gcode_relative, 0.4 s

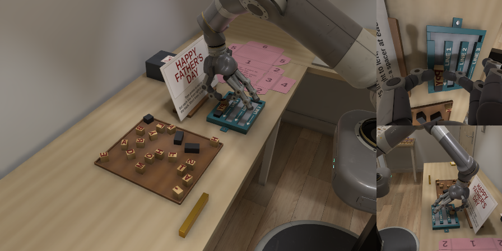R 516 -226 46, -22 4 -97, -96 14 22, 16, tips 0 -22 158, 30 106 171, 0 18 160, -30 106 170. Camera 294 713 697, 28 -73 -63, -93 -36 0

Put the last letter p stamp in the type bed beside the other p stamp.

G91 G1 X-3.3 Y0.6 Z-3.7 A-0.7 B-5.6 C0.0 S1.7
